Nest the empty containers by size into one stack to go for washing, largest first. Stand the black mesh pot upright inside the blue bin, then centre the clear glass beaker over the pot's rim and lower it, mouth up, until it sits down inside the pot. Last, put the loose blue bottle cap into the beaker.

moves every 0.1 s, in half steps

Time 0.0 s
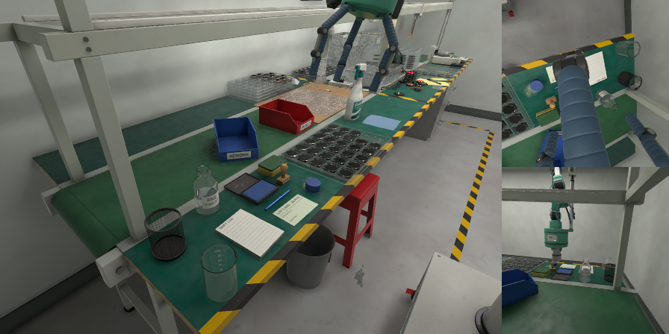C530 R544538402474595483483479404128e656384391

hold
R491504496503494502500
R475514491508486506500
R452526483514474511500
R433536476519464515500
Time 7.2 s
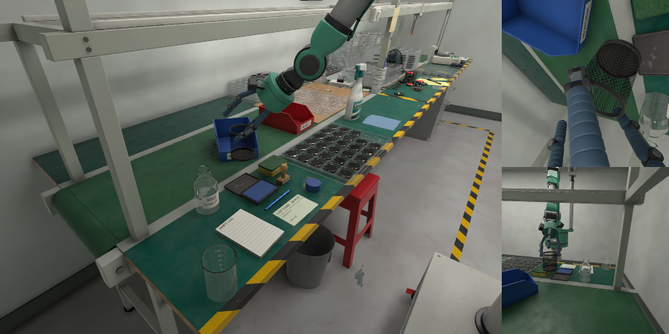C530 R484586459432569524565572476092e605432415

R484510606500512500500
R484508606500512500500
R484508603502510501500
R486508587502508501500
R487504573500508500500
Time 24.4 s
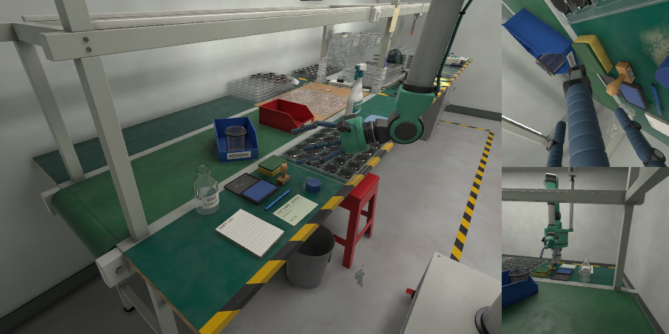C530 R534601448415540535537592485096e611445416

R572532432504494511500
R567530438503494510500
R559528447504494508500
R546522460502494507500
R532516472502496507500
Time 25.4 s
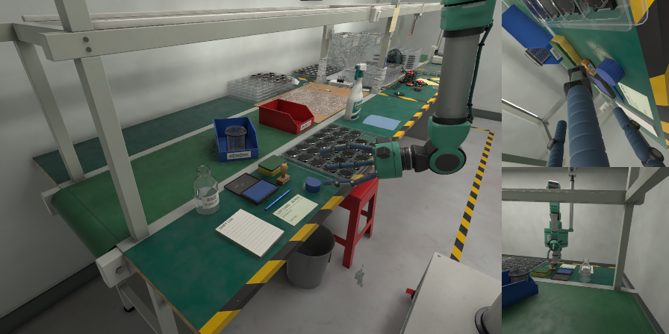C530 R553609431410531531529595490093e608459412

R489516501
R478532503500500500487
R471546505500498500500
R468548506500498500483
R476540505
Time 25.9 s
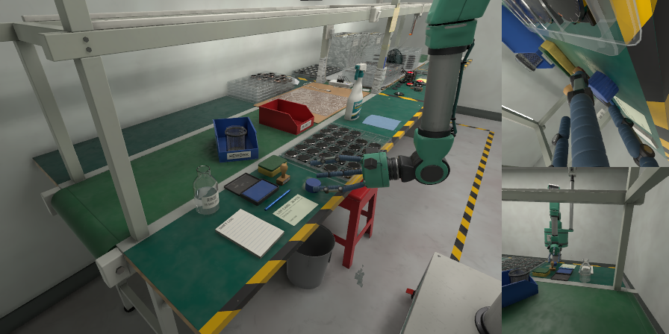C530 R546619432410530530529595490076e604468412

R484522501
R494508501
hold
hold
R500500500500500500475
hold
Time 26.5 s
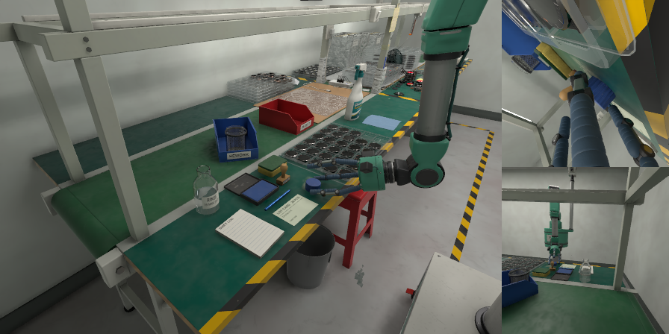C530 R545621432410531530529595490076e603471412

hold
hold
hold
hold
hold
hold
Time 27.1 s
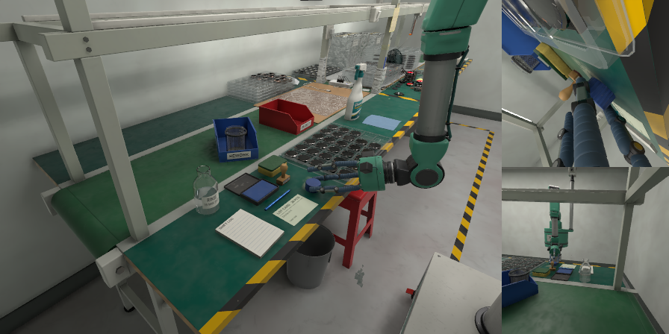C530 R545621432410531530529595490055e603471412

hold
R500498500500500500506
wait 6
R497490500503498490500
R494478501504496478500
R493466500508490466500
R494466498513486457500
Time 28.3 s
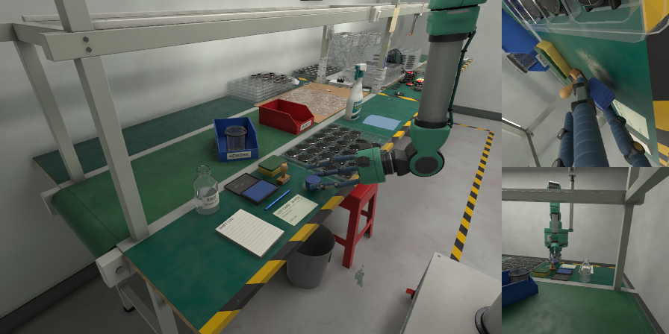C530 R544618432413538529538592493055e606459411

R494474495518480451500
R493486492519476449500
R492496494521472450500
R494498495521468450500
R495498494518464451500
